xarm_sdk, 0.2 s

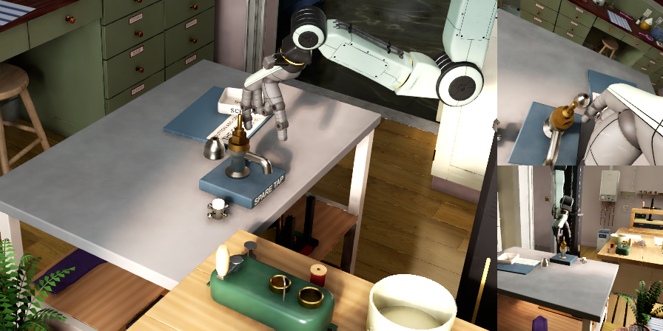R 385 268 150, -20 12 -97, 96 -16 -22, 66, tips 19 -2 149, 19 112 150, 8 52 90, -13 49 80. Base. Camera -598 1517 1029, 54 -66 -52, -76 -65 5
arm.set_servo_cartesian([384.7, 267.5, 149.9, -167.1, -4.7, 79.4])
arm.set_gripper_position(484)
arm.move_thumb(19.3, -2.2, 148.7)
arm.move_index(19.3, 112.4, 150.2)
arm.move_middle(8.0, 52.5, 89.7)
arm.move_ring(-13.2, 48.6, 79.8)
base.move(0.0, 0.0, 0.0)

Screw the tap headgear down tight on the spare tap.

arm.set_servo_cartesian([393.1, 261.1, 146.6, -168.6, -4.6, 88.4])
arm.set_gripper_position(383)
arm.move_thumb(19.3, 7.8, 148.7)
arm.move_index(19.3, 101.9, 150.1)
arm.move_middle(8.0, 52.5, 89.5)
arm.move_ring(-13.2, 48.7, 79.9)
base.move(-0.1, 0.0, 0.0)
